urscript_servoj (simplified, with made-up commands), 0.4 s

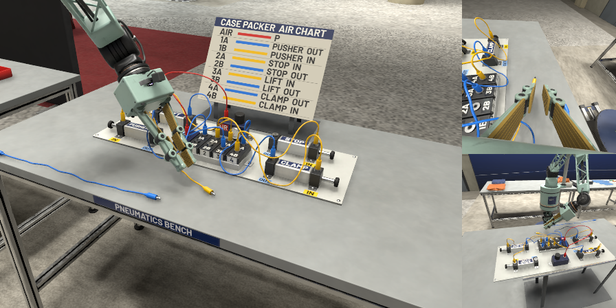R joints 4 57 87 -51 62 -40, 838 -287 78, -22 -68 -70, -95 30 0, 21. Torso joints 167. Camera 128 -725 567, 80 34 -49, 41 -91 3
servoj([0.0665, 0.9967, 1.5161, -0.8942, 1.0819, -0.7062])
rq_move(224)
set_torso([0.167])

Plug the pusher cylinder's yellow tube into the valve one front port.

servoj([0.1264, 1.0576, 1.4419, -0.8832, 1.0923, -0.7097])
